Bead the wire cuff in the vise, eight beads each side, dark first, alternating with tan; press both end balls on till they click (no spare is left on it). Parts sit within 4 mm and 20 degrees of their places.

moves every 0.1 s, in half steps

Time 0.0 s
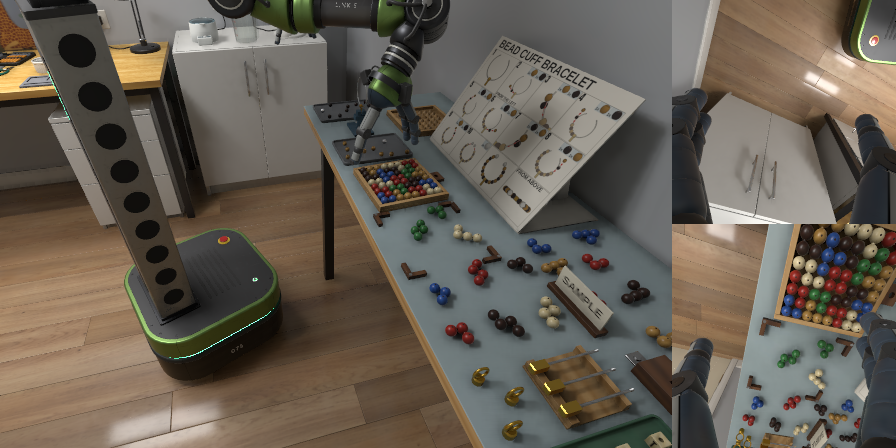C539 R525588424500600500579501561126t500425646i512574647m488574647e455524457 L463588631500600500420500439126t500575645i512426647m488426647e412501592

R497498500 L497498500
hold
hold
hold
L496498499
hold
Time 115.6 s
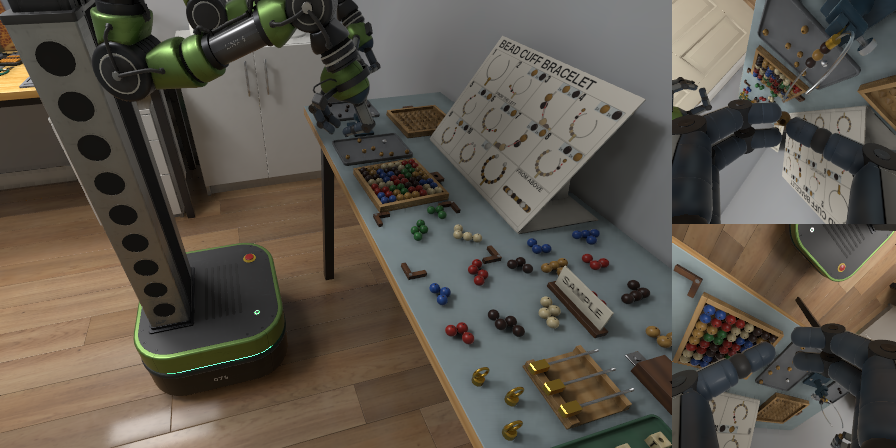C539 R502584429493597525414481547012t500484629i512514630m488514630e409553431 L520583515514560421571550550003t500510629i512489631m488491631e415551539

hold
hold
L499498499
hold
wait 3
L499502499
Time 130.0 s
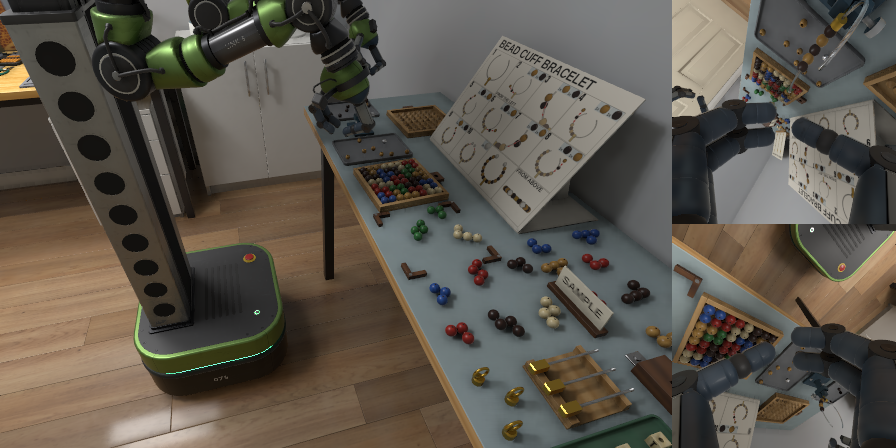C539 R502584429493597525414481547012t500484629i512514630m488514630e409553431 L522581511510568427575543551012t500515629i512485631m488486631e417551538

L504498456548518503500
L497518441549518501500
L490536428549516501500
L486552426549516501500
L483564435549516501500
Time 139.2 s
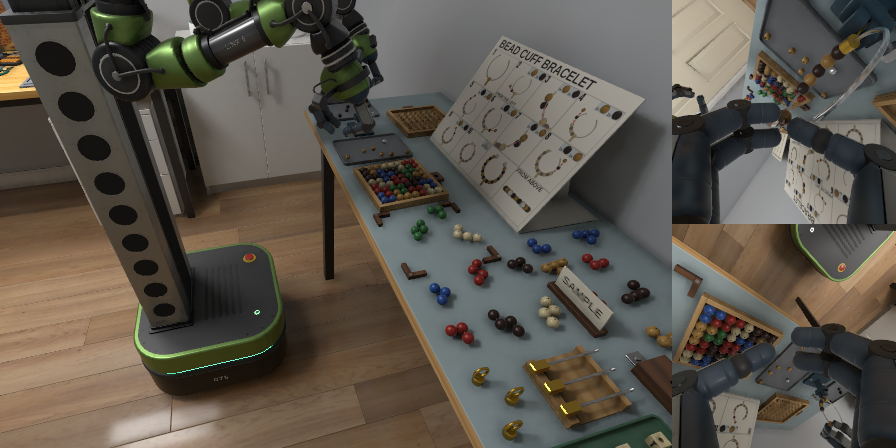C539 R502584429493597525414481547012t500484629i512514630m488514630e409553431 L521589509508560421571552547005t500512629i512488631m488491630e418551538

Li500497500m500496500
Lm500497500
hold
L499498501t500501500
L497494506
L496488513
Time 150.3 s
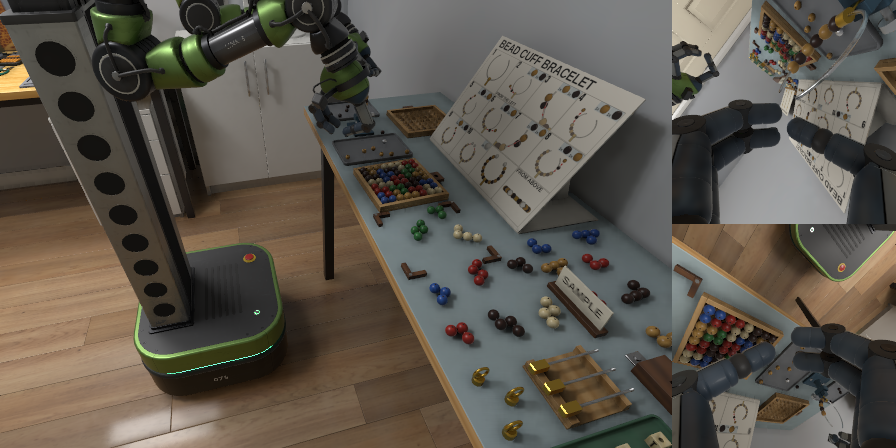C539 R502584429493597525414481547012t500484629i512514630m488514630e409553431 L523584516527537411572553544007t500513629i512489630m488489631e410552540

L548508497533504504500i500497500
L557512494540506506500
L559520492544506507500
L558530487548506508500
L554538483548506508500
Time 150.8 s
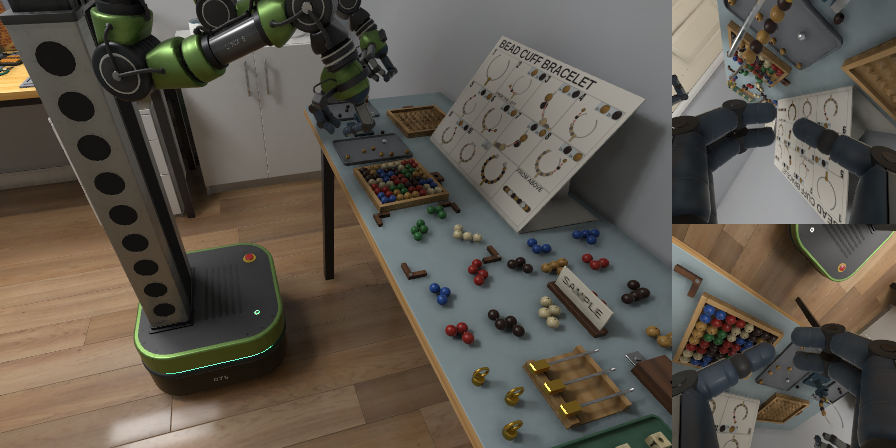C539 R502584429493597525414481547012t500484629i512514630m488514630e409553431 L534588515522560423572544554013t500516629i512486631m488486631e423549539

L549546479549506507500
L545552475549506507500
L541558470551506506500
L537562469551506506500
L524564473549506504500
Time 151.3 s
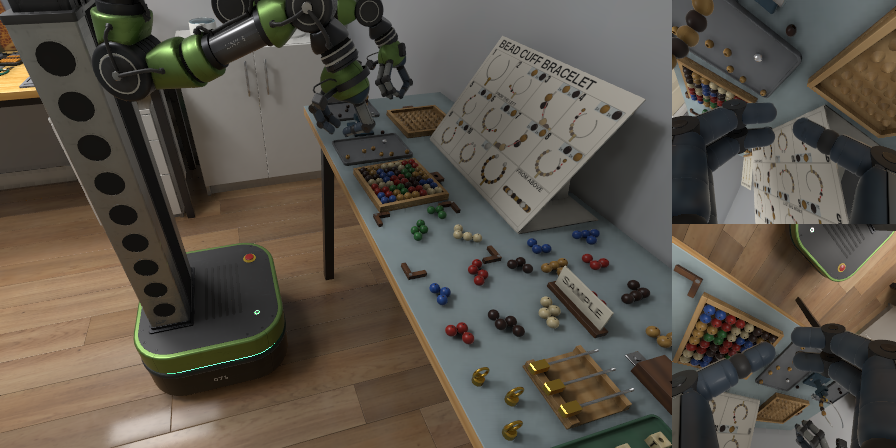C539 R502584429493597525414481547012t500484629i512514630m488514630e409553431 L543599511515584447573527563013t500516629i512486631m488486631e436544534

L508562480548506506500
L493558487544506504500
L482550493541506504500
L475546497535504504500
L473540499531504503500
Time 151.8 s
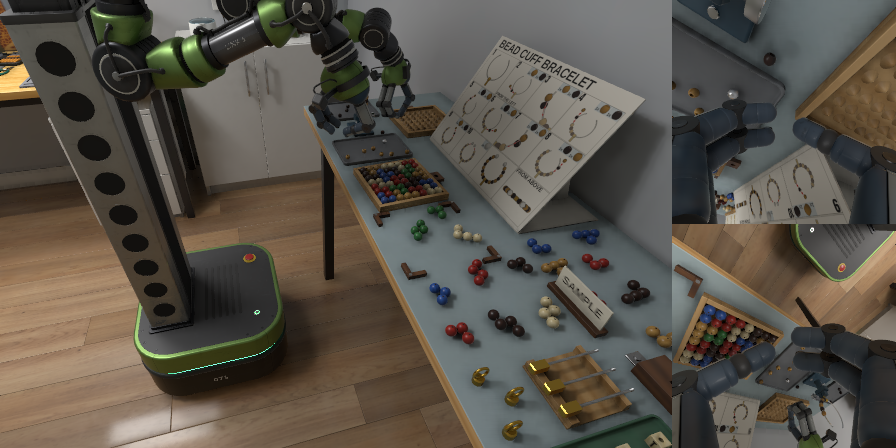C539 R502584429493597525414481547012t500484629i512514630m488514630e409553431 L543612508510596474575510566013t500516629i512486631m488486631e440541527

L477534500525504503500
L480530500521504501500
L486522500
L489516500508502500500
L493510501
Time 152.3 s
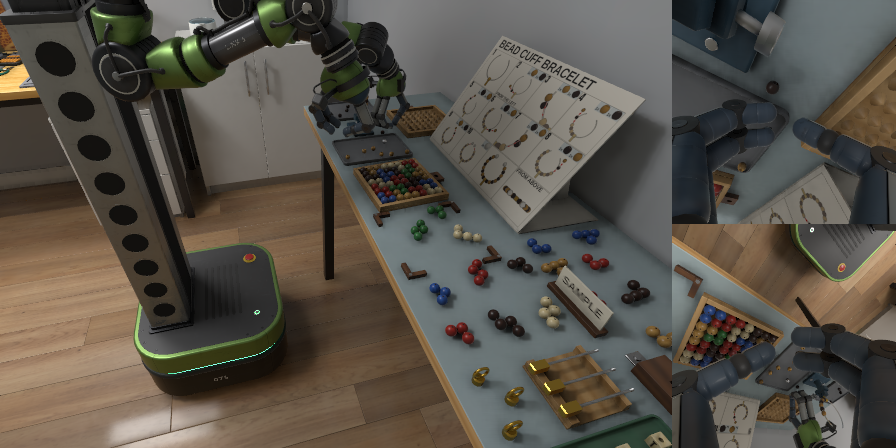C539 R502584429493597525414481547012t500484629i512514630m488514630e409553431 L539618509508599487576502565013t500516629i512486631m488486631e440541525

L496504501503500500500
hold
hold
hold
L497504503
L496508504
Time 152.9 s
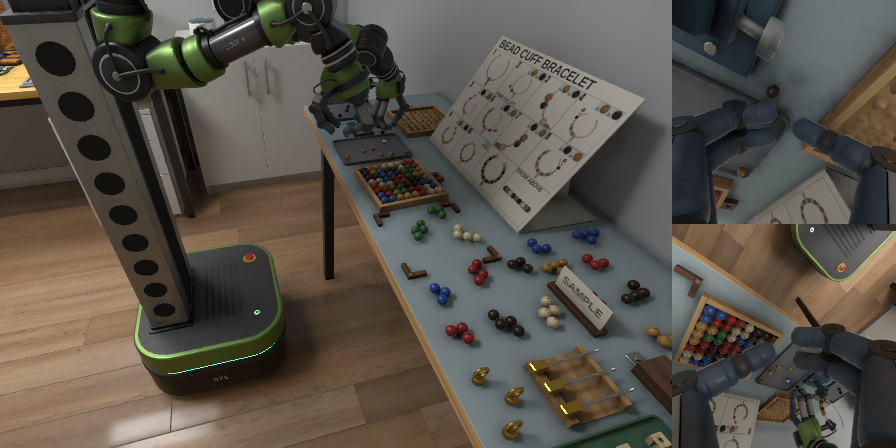C539 R502584429493597525414481547012t500484629i512514630m488514630e409553431 L539618509508599489576501565013t500516629i512486631m488486631e440541525

L497514506
L496514504
L499512504
L497506506
L497504506
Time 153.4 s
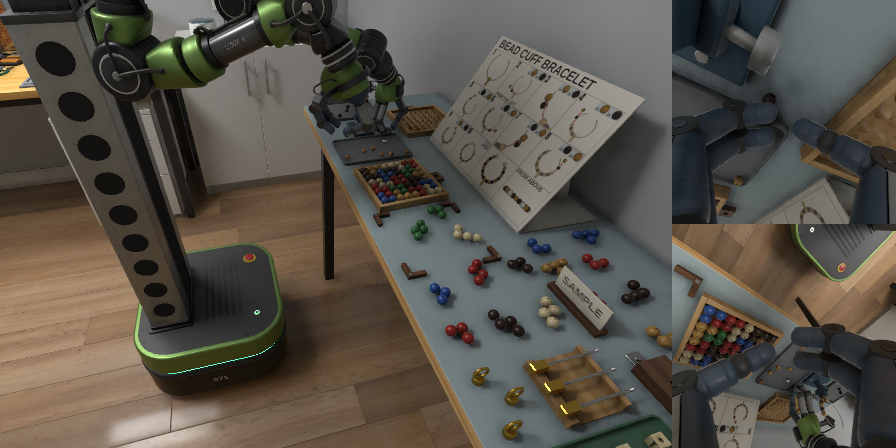C539 R502584429493597525414481547012t500484629i512514630m488514630e409553431 L539621509508599489576501565013t500516629i512486630m488486631e441541525

L496502507
L496502510
L496502513
L496502513i500499501
L494502511i500499502
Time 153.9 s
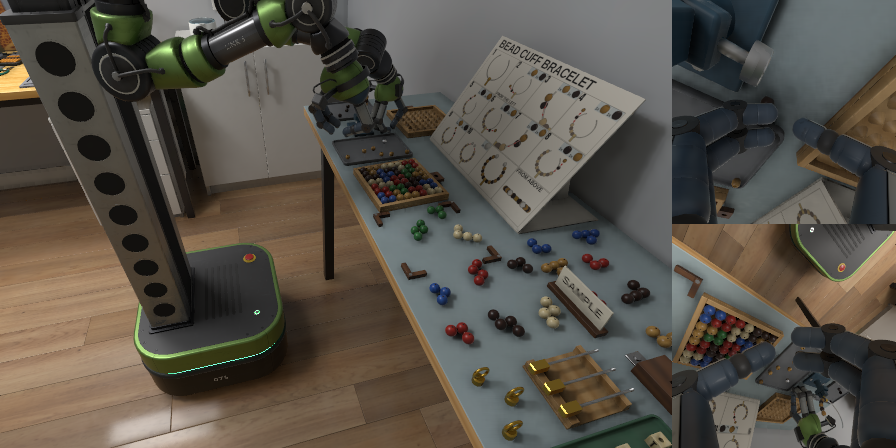C539 R502584429493597525414481547012t500484629i512514630m488514630e409553431 L539621511508599489576501565013t500516629i512486629m488486631e440541525

L494502511
L494502511
L494504511
L496502510i500498502
L496496507i500497503
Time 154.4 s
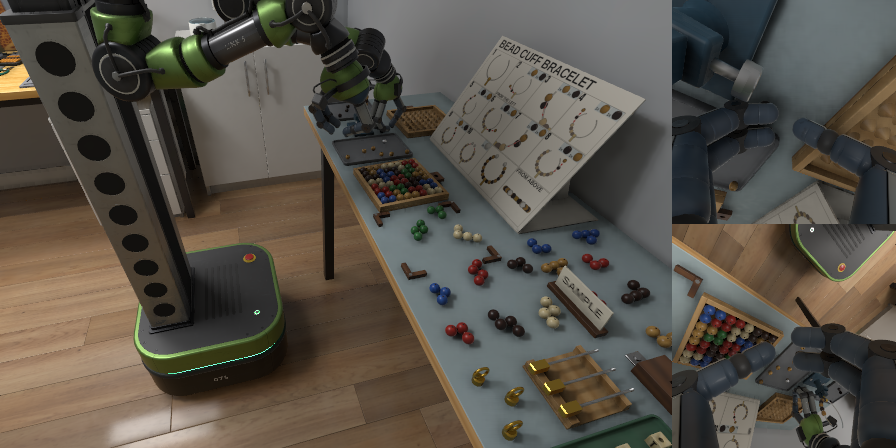C539 R502584429493597525414481547012t500484629i512514630m488514630e409553431 L538622513508599489576502565012t500516629i512487630m488486631e439542526

L497490506
L497484503i500498501
L499480501i500500499
L497480500i500501498
L497486500
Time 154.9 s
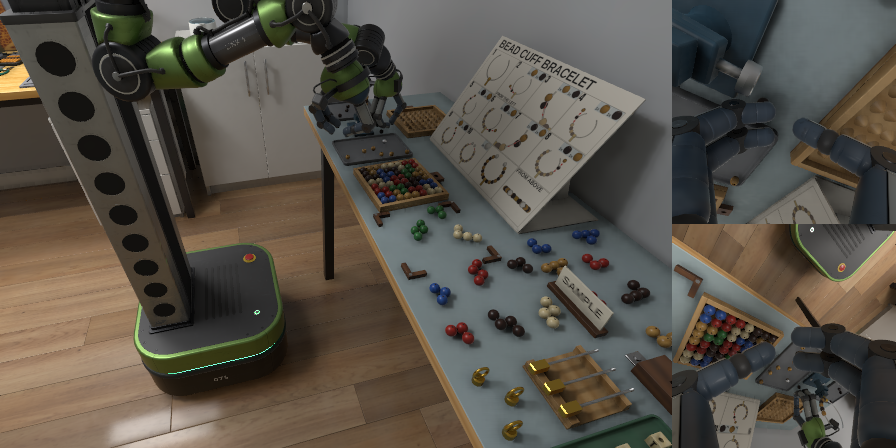C539 R502584429493597525414481547012t500484629i512514630m488514630e409553431 L538619514508599489576501565013t500516629i512485631m488486631e438543527

hold
hold
L499498501
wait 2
L499500499501500501500
L497500494504500501500
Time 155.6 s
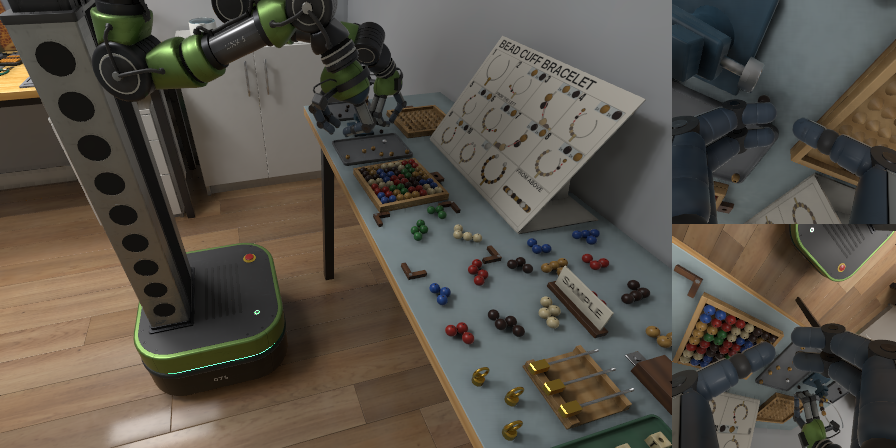C539 R502584429493597525414481547012t500484629i512514630m488514630e409553431 L538618514508599489576501565013t500516629i512486630m488486631e438543527

L497502489510500501500
L497504486513500501500
L497504486513500501500
L494506489513500501500
L496508490
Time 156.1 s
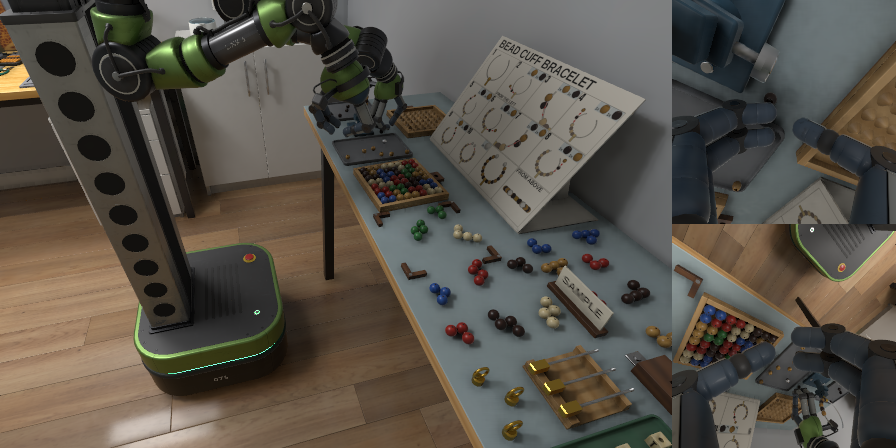C539 R502584429493597525414481547012t500484629i512514630m488514630e409553431 L538619511506600497576497565013t500516629i512486630m488486631e440541524

L497510494
L499510499
L499510501
L499506504
L500504508
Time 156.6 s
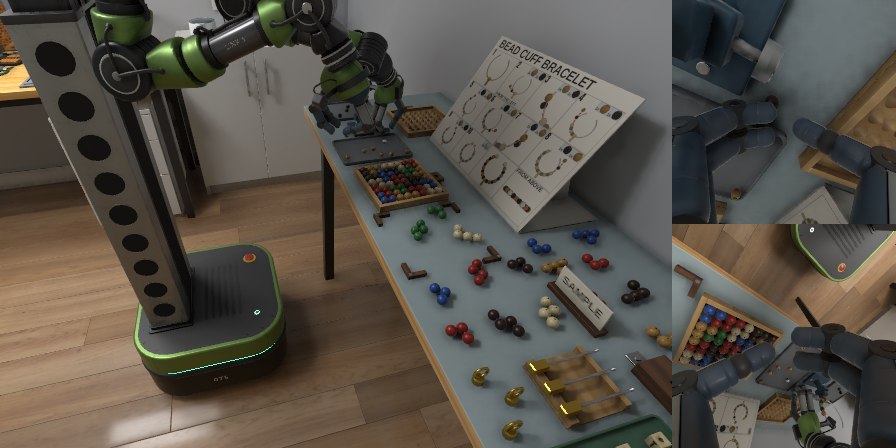C539 R502584429493597525414481547012t500484629i512514630m488514630e409553431 L538622511506600498576496565013t500516629i512486630m488486631e441540523

L501500510
L501500510
L501500510
L501500510i500500501
L501500510
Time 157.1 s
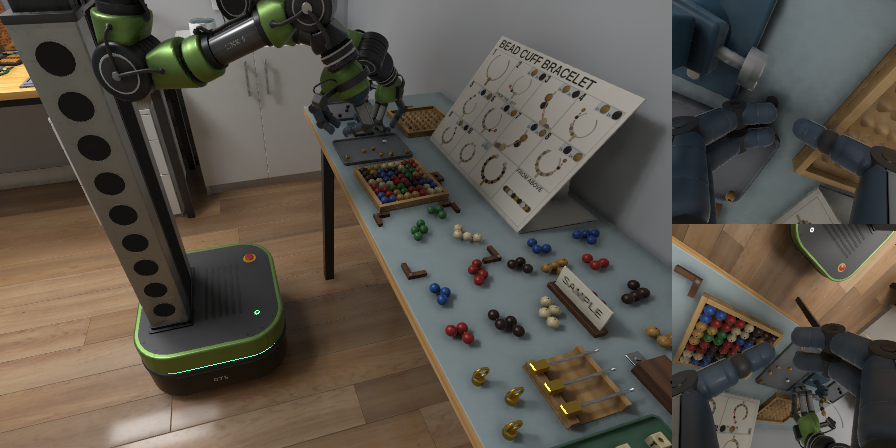C539 R502584429493597525414481547012t500484629i512514630m488514630e409553431 L538622513506600498576496565013t500516629i512486630m488486631e442540524

L503500511
L503500511
L503500511
L501498510
L501496507
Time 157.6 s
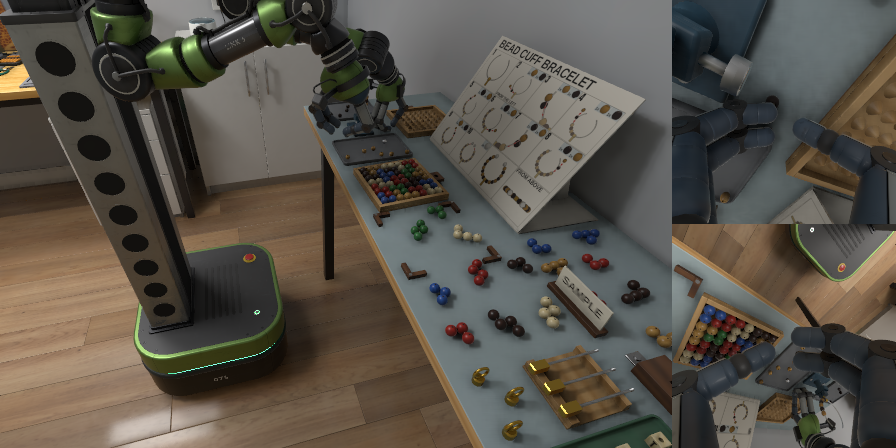C539 R502584429493597525414481547012t500484629i512514630m488514630e409553431 L539622515506600498576497565013t500516629i512486630m488486631e443540524

L499490504
L496484499i500499501
L494482492
L493484487
L493488490i500500499
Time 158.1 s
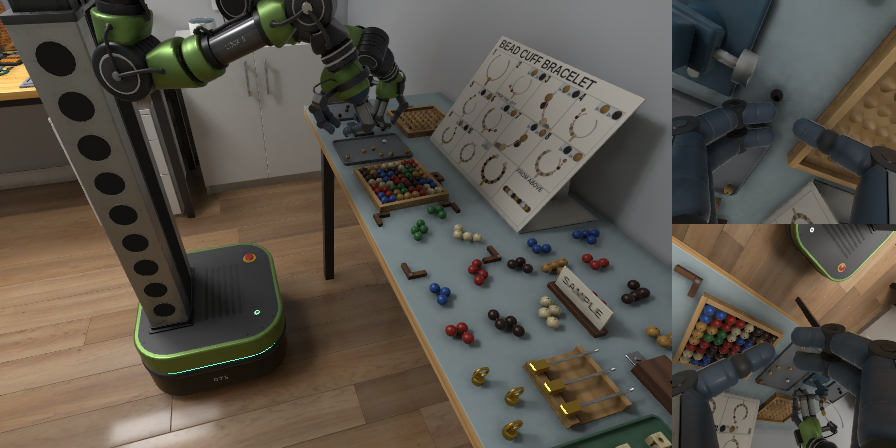C539 R502584429493597525414481547012t500484629i512514630m488514630e409553431 L539619514506600498576496565013t500516629i512485631m488486631e441540524

L494492492
hold
hold
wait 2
L499500504503498500500
L499500507504494499500
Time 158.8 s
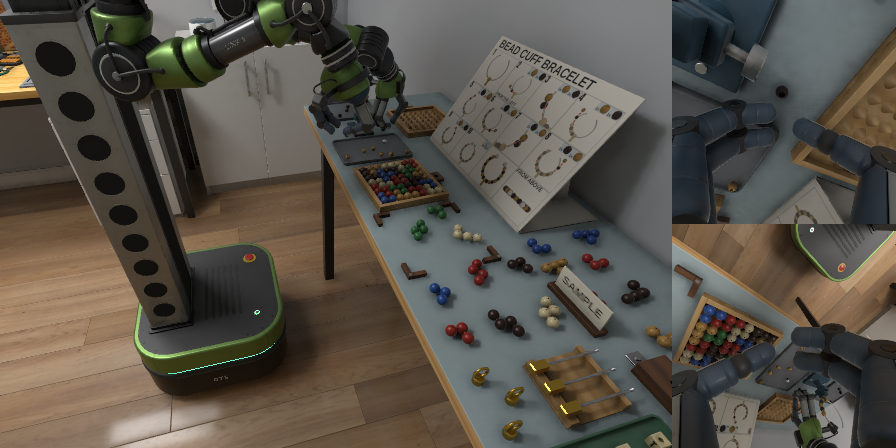C539 R502584429493597525414481547012t500484629i512514630m488514630e409553431 L539619513506600498576496565013t500516629i512486630m488486631e441540524

L500502511507492499500
L501504513507490499500
L501506513507490499500
L501506513507492499500
L500508508
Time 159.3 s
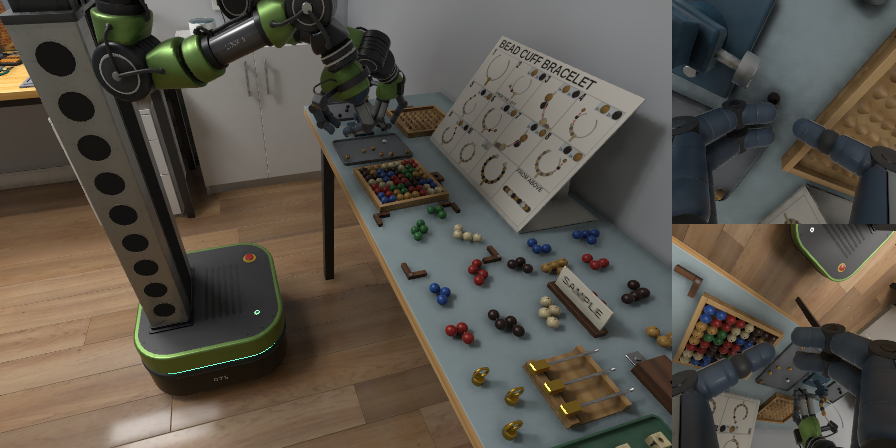C539 R502584429493597525414481547012t500484629i512514630m488514630e409553431 L539620515507600504572492569013t500516629i512486630m488486631e443539523

L500510506
L499510504
L499508504
L500504506
L501500507
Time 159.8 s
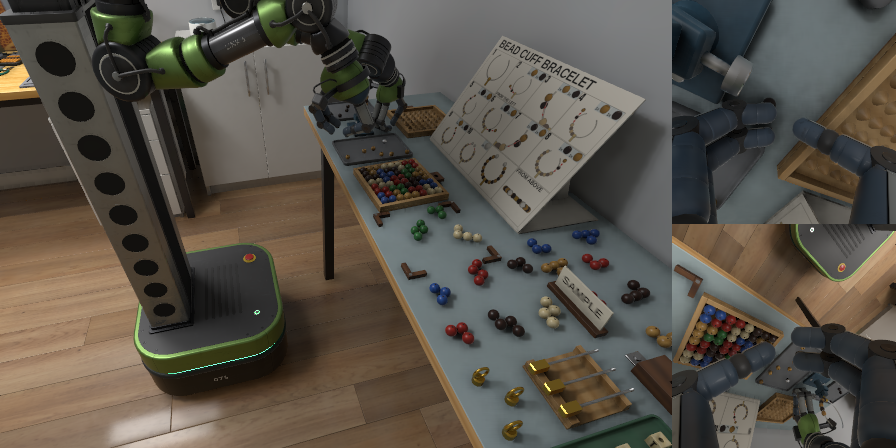C539 R502584429493597525414481547012t500484629i512514630m488514630e409553431 L540622516507600505571491570013t500516629i512486630m488486631e444538523

L504498510i500500501
L504498510
L503496508
L501494507
L499490504500498500500
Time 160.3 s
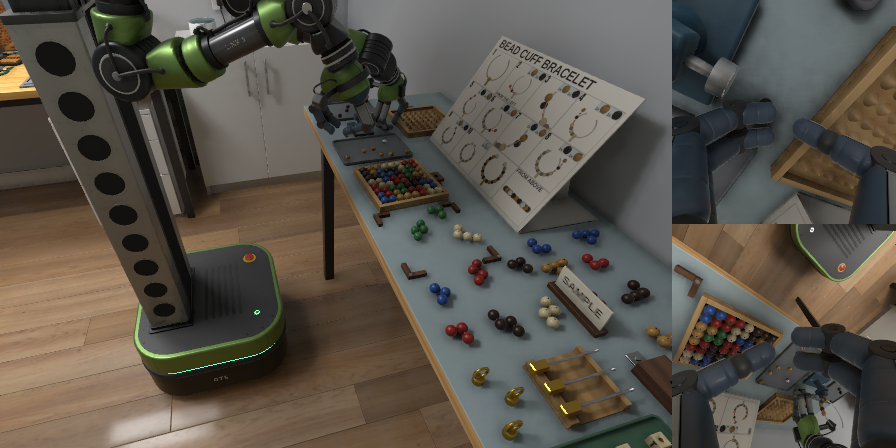C539 R502584429493597525414481547012t500484629i512514630m488514630e409553431 L541621518507600505571492570013t500516629i512486631m488486631e445538523

L497486503497496500500
L493488501496492501500
L492492500494490503500
L489496500494488506500
L489498497493488507500
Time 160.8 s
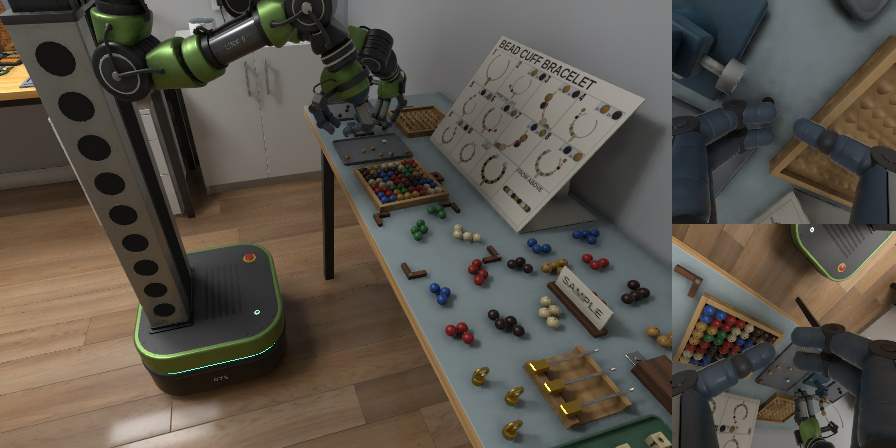C539 R502584429493597525414481547012t500484629i512514630m488514630e409553431 L540620518505600503568494573013t500516629i512486631m488486631e445538524

L489498497493488507500
L490498499493488507500
L490498499494490506500
L492498500496492504500
hold
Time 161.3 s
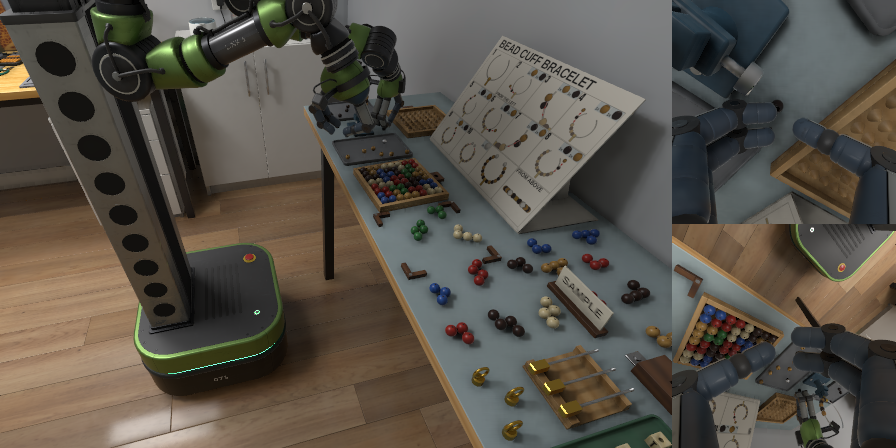C539 R502584429493597525414481547012t500484629i512514630m488514630e409553431 L538620517501600499562501578013t500516629i512486631m488486631e446537524

L494498500499496501500
L496498501
hold
hold
L497500500499500501500
L496502499
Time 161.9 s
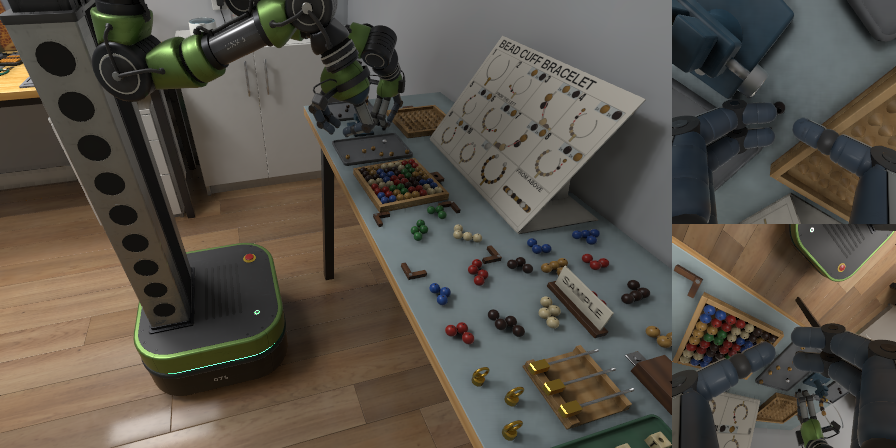C539 R502584429493597525414481547012t500484629i512514630m488514630e409553431 L537620517500600498561502579013t500516629i512486631m488486631e446537524

L494504497496498504500
L493508496496498507500
L493510496
L494514497497498503500
L497514497499498501500
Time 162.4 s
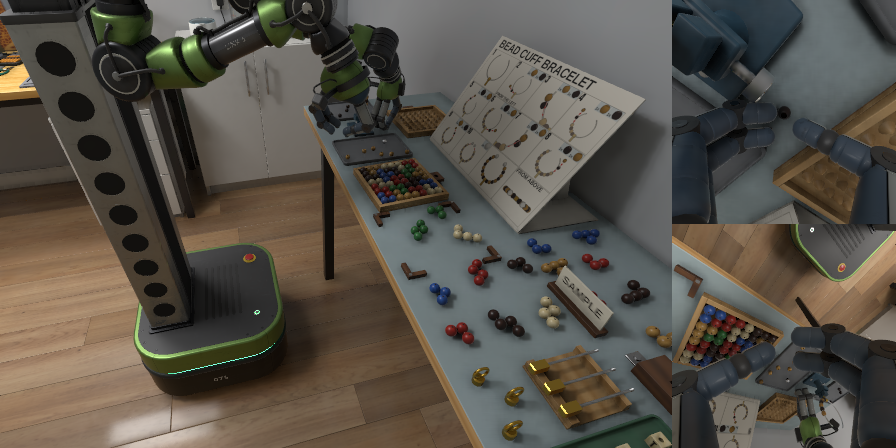C539 R502584429493597525414481547012t500484629i512514630m488514630e409553431 L537622516497600496560505580013t500516629i512486631m488486631e449536523

L497514500
hold
L499506501
L499502501
hold
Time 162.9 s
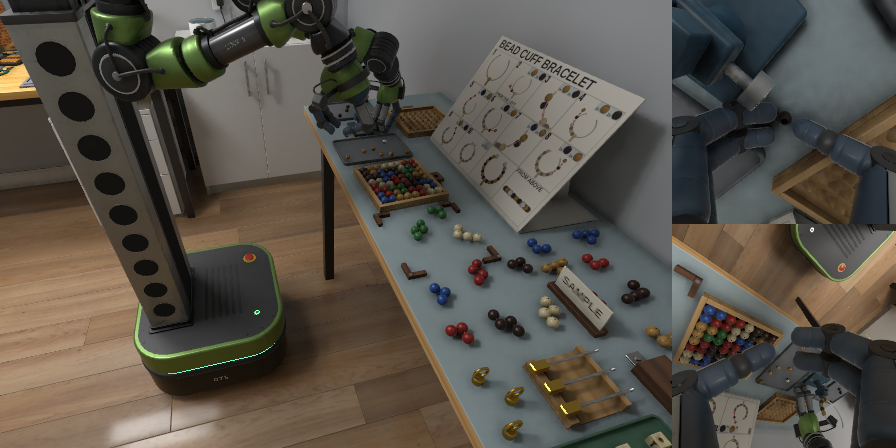C539 R502584429493597525414481547012t500484629i512514630m488514630e409553431 L537624516496600495559506580013t500516629i512486631m488486631e450534523

hold
Lt500496501i500505500m500504500
Lm500505500
Lt500495501i500505500m500505500
Lt500495500i500506500m500505500
Lt500500499i500501500m500505500
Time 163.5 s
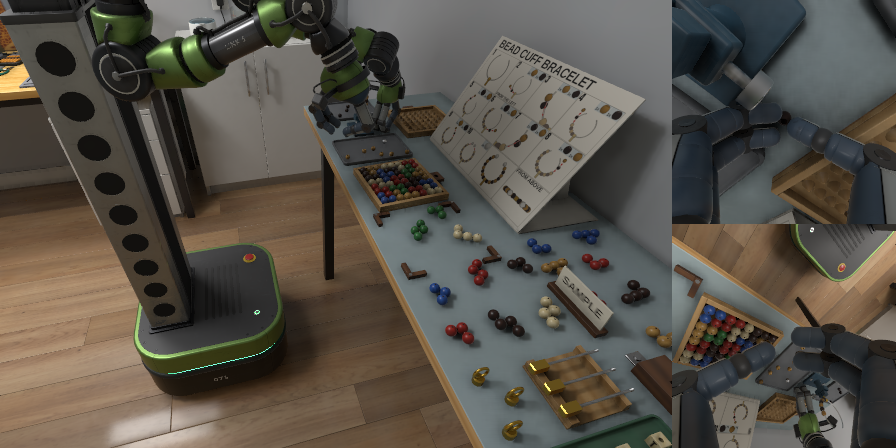C539 R502584429493597525414481547012t500484629i512514630m488514630e409553431 L537624516496600495559506580003t500511630i512490632m488491631e450534523

Lt500499500i500502499m500503500
Lt500498499i500502498m500500499
hold
Lt500498499
Lm500499500
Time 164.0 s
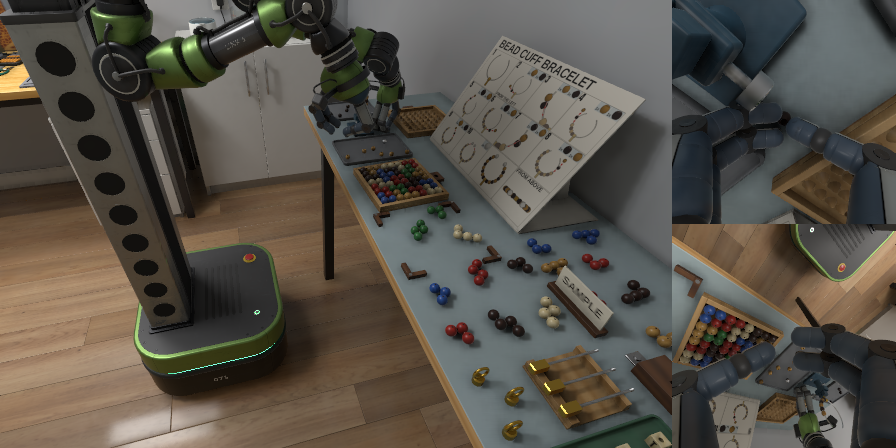C539 R502584429493597525414481547012t500484629i512514630m488514630e409553431 L537624516496600495559506580002t500510630i512490631m488493630e450534523

hold
L497496500
L497494500
L497492500
L499490501
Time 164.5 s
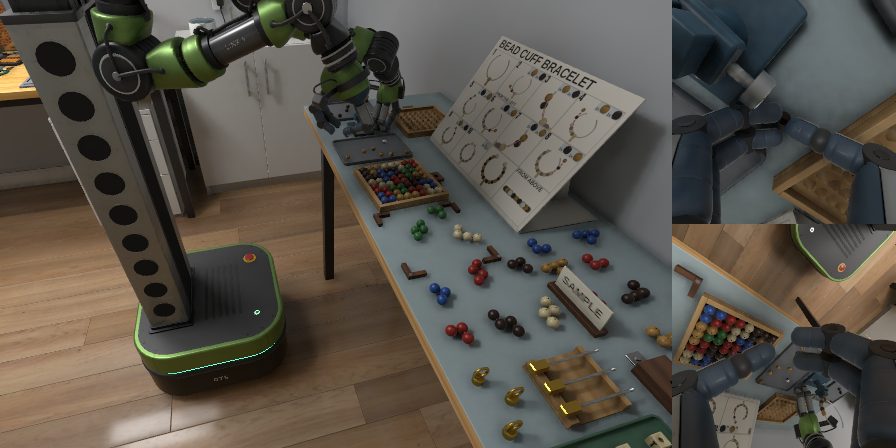C539 R502584429493597525414481547012t500484629i512514630m488514630e409553431 L536623516496600495559506580002t500510629i512490631m488492630e450535523

hold
hold
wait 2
L501492499
L504484499
L511470497496500499500
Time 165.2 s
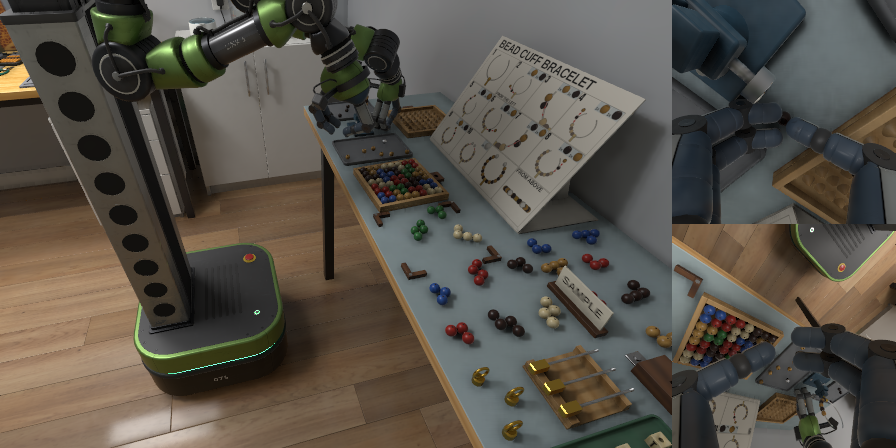C539 R502584429493597525414481547012t500484629i512514630m488514630e409553431 L537622516496600495559506580002t500510629i512490631m488492630e450535523

L516456499492502497500
L516442504483502497500
L511430508473502496500
L510420513463502494500
L508412517456504493500
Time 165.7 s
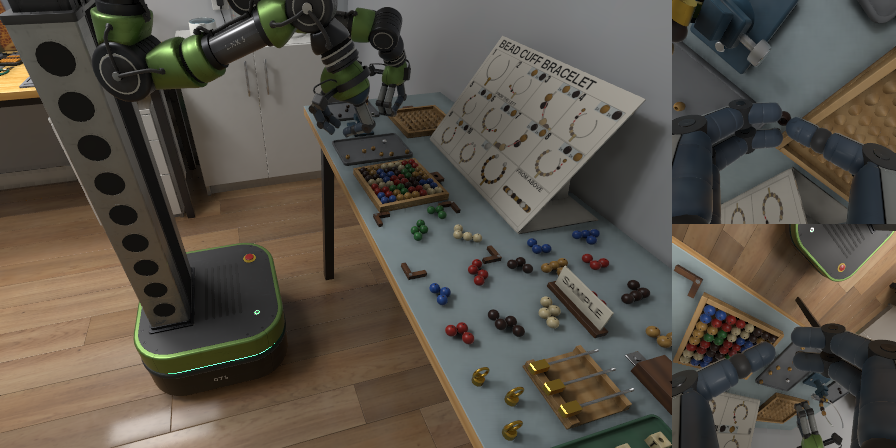C539 R502584429493597525414481547012t500484629i512514630m488514630e409553431 L540611516498598483560515578002t500510629i512490631m488492630e446538527

L501410516452504492500
L494410514451504490500
L477420508451504490500
L462430504452506489500
L446444500452506489500
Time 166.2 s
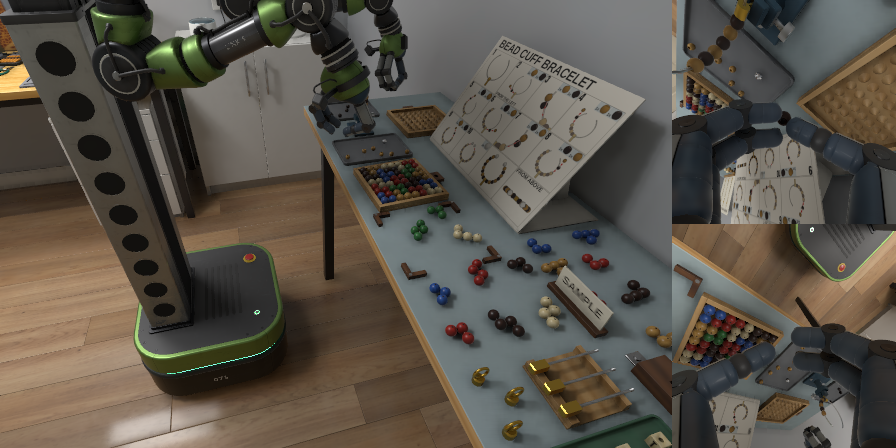C539 R502584429493597525414481547012t500484629i512514630m488514630e409553431 L539594518504587451564535568002t500510629i512490631m488492630e439543535

L435456497453506490500
L434466496456504490500
L435472494459504490500
L443478494465502490500
L449482494470502493500
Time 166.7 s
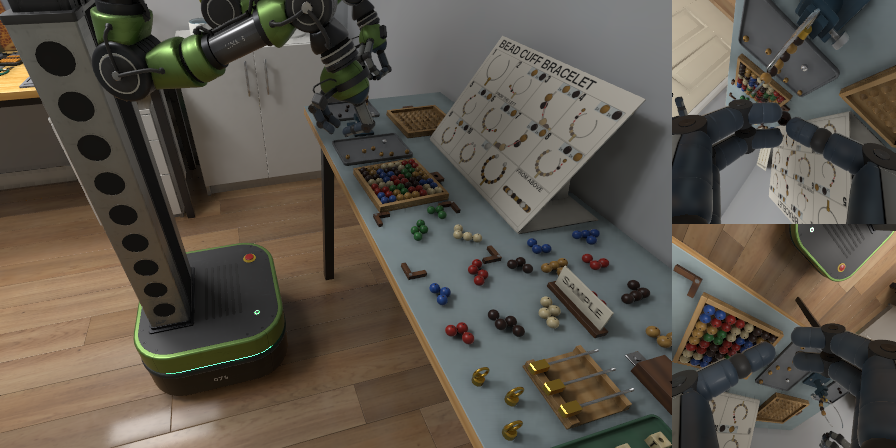C539 R502584429493597525414481547012t500484629i512514630m488514630e409553431 L526586516508569428569548554002t500510629i512490631m488492630e424549539

L458488494476502493500
L466490494480502494500
L476496493486502497500
L483498494490502499500
hold
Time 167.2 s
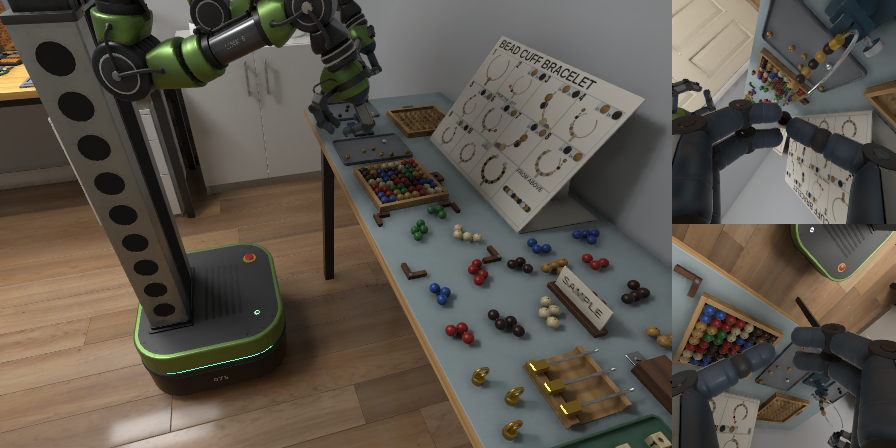C539 R502584429493597525414481547012t500484629i512514630m488514630e409553431 L520584515509559419571553546002t500510629i512490631m488492630e417551540

hold
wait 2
L499500499
L499502496
L500504492
L500506492
